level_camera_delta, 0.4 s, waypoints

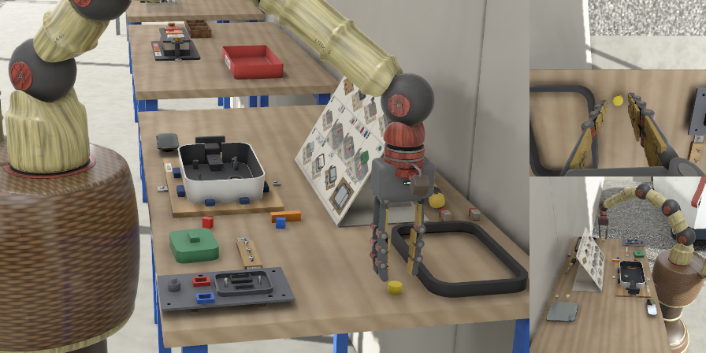R 222 604 1286, 0 100 -1, -98 0 -21, 42. Base. Camera 658, 0 33 94, 100 -1 0

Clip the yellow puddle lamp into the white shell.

R497527503501500500500 B500500500
